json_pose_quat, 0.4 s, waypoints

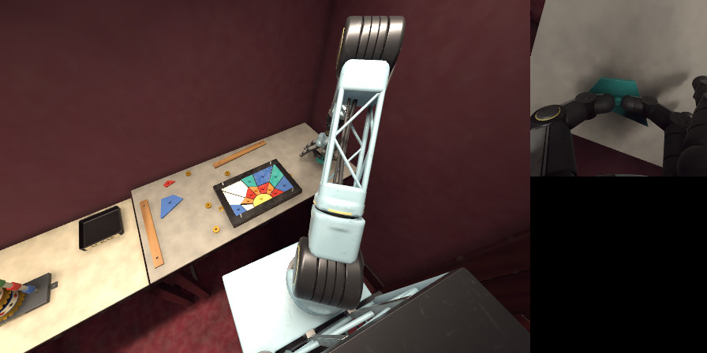R 579 -418 897, 2 2 -100, 80 60 3, 7, tips 0 -17 157, 30 109 169, 0 13 159, -30 109 169. Base. Head -24 52. Camera 9 173 1705, 57 -25 -79, -40 -92 0
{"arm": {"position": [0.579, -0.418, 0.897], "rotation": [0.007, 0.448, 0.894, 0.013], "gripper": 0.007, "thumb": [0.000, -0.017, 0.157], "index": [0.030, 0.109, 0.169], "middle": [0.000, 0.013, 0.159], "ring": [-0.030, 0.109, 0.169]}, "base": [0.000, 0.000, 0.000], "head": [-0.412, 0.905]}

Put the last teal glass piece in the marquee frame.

{"arm": {"position": [0.569, -0.308, 0.911], "rotation": [0.004, 0.381, 0.925, 0.012], "gripper": 0.000, "thumb": [0.000, -0.004, 0.150], "index": [0.030, 0.098, 0.176], "middle": [0.000, -0.007, 0.147], "ring": [-0.030, 0.098, 0.176]}}
